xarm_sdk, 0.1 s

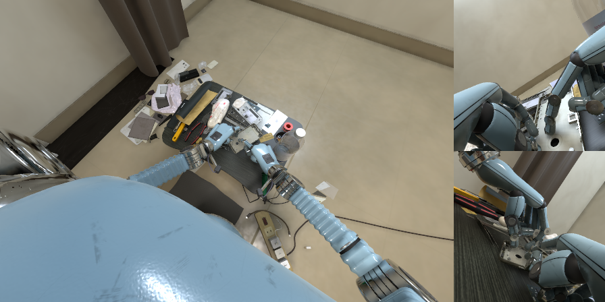R 534 63 272, 4 24 -97, 60 77 21, 0, tips 34 119 86, 32 167 127, 6 63 69, -9 58 62, -21 58 56. L 559 164 295, 25 -16 -96, -96 7 -26, 0, tips 17 -75 126, 21 -105 128, 1 -70 81, -12 -63 72, -22 -60 63. Camera 275 29 925, 31 19 -93, 52 -86 0
right.set_servo_cartesian([533.7, 63.4, 271.8, 167.7, -6.5, 143.6])
right.set_gripper_position(0)
right.move_thumb(34.2, 119.3, 85.6)
right.move_index(32.0, 166.6, 126.7)
right.move_middle(5.9, 62.7, 68.7)
right.move_ring(-9.2, 58.0, 62.3)
right.move_little(-21.1, 57.8, 56.4)
left.set_servo_cartesian([558.6, 164.2, 294.8, -164.7, -7.9, -96.6])
left.set_gripper_position(0)
left.move_thumb(16.6, -74.6, 126.0)
left.move_index(20.8, -105.5, 128.2)
left.move_middle(0.7, -69.5, 81.2)
left.move_ring(-11.7, -63.1, 72.0)
left.move_little(-22.2, -60.3, 62.8)

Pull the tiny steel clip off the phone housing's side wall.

right.set_servo_cartesian([531.6, 57.5, 256.2, 171.8, -5.8, 142.6])
right.move_thumb(34.0, 119.1, 86.2)
right.move_index(28.0, 148.6, 136.7)
right.move_middle(5.9, 62.7, 68.5)
right.move_ring(-9.6, 57.9, 63.2)
right.move_little(-20.4, 57.9, 56.0)
left.set_servo_cartesian([558.8, 163.7, 292.6, -164.7, -8.0, -96.5])
left.set_gripper_position(1)
left.move_thumb(16.6, -74.6, 126.9)
left.move_index(20.1, -103.2, 127.9)
left.move_middle(0.2, -69.6, 82.3)
left.move_ring(-11.8, -63.1, 72.0)
left.move_little(-21.7, -60.6, 62.7)
